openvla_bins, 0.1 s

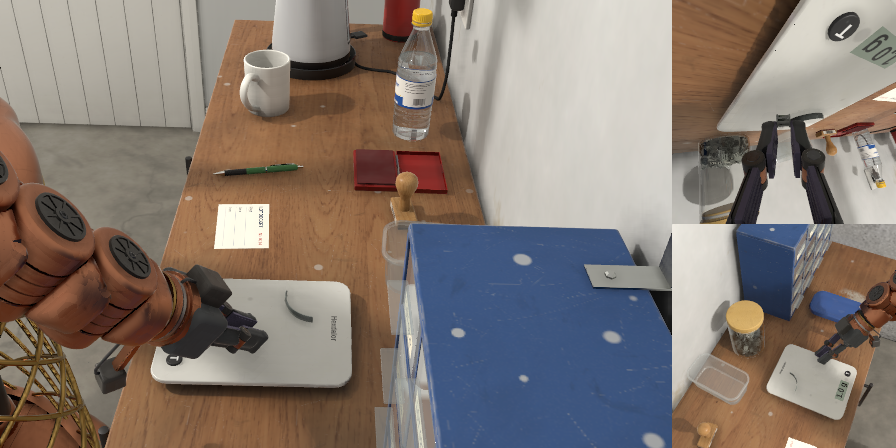R -96 115 788, 46 28 84, -57 -64 52, 12. Camera 628, 3 -80 -59

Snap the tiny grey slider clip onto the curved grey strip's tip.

128 129 127 135 134 116 26
